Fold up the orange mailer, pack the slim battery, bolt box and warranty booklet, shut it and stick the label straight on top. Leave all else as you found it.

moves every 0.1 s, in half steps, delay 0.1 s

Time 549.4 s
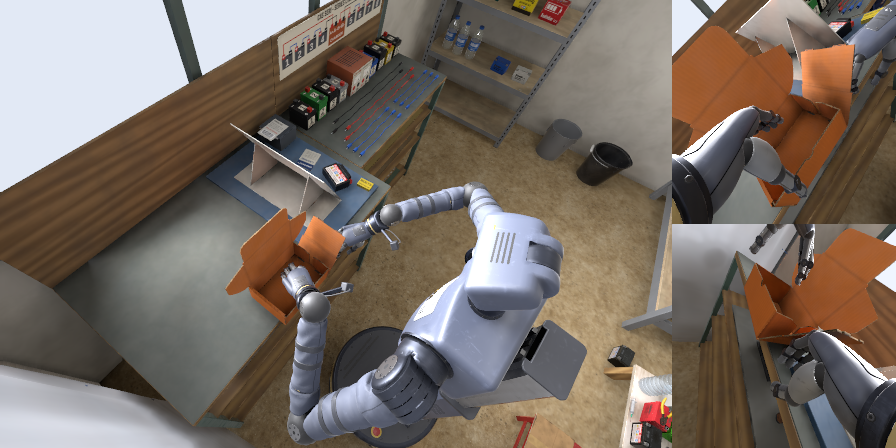C558 R534764387474596491409473469031t515524624i521569625m504570625r488570622l472572609e644720425 L500742344498599510548510413096t515512623i521394624m504394625r487393622l473397603e507748257

L492512488491466498500
L492524488491468498500
L495548491493478498500
L499572496495490497500
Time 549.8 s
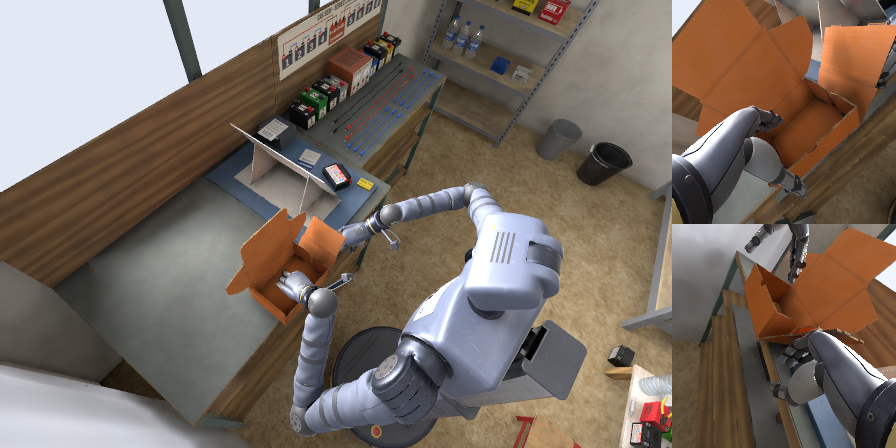C558 R534764388474596491409473469031t515524624i521569625m504570625r488570622l472572609e644720425 L498746341498600503568504427096t515512623i521394624m504393625r487393622l473397603e510750259

L499582498497496497500
L499582498
L498572501498500499500
L498560501
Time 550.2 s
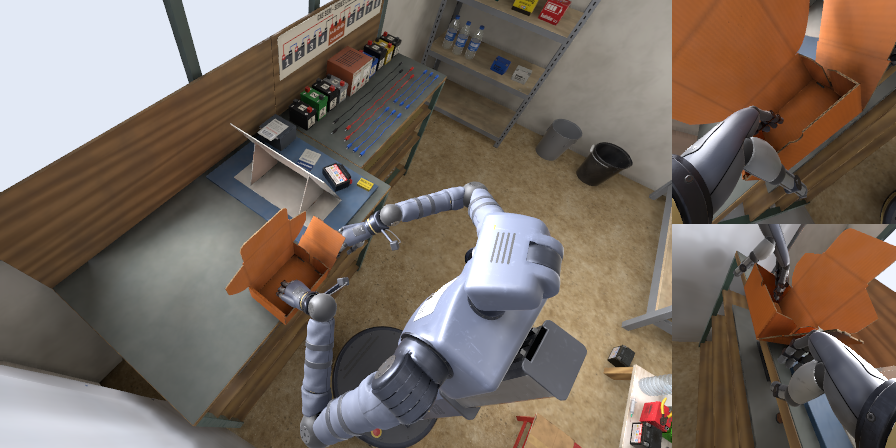C558 R534764387474596491409473469031t515524624i521569625m504570625r488570622l472572609e644720425 L498765341500600500570500429096t515512623i521394624m504394625r487393622l473397603e517752251

L499544502498500499500
L497530503498500499500
L490518509
L486518510
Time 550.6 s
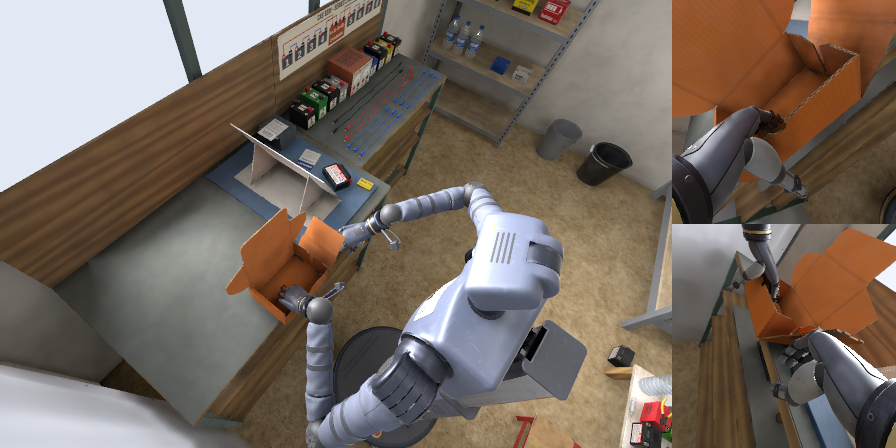C558 R535764387474596491409472469031t515524624i521569625m504570625r488570622l472572609e644720425 L497771341500600500570500429096t515512623i521394624m503396625r487393622l473397603e519753249

L488518508m501496500
Lm501492501
Lm501489500
L496516501m500487500
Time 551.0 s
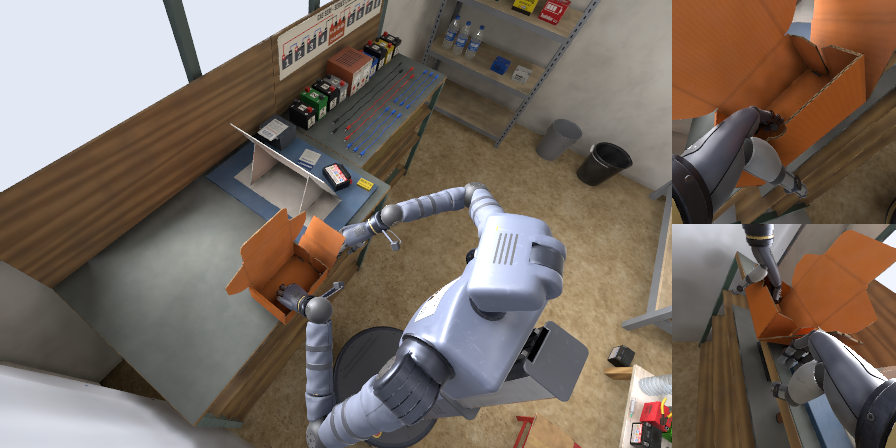C558 R535764387474596491409472469031t515524624i521569625m504570625r488570622l472572609e644720425 L496771343498600501570502429096t515513623i521394624m504402625r487393622l473397603e519753250

Lm500486500
Lm500487500
R495502504 Lm500488500
hold
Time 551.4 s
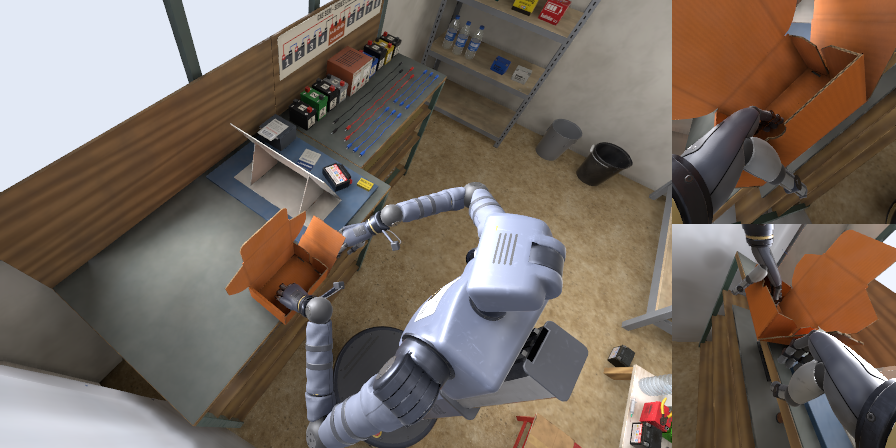C558 R535764387474596491409472469031t515524624i521569625m504570625r488570622l472572609e644720425 L496771343498600501570502429096t515513623i521394624m504390625r487393622l473397603e519753250

hold
Lm500500501
Lm500503501
Lm500505501
R485496498501494502500 L498514499m500507502
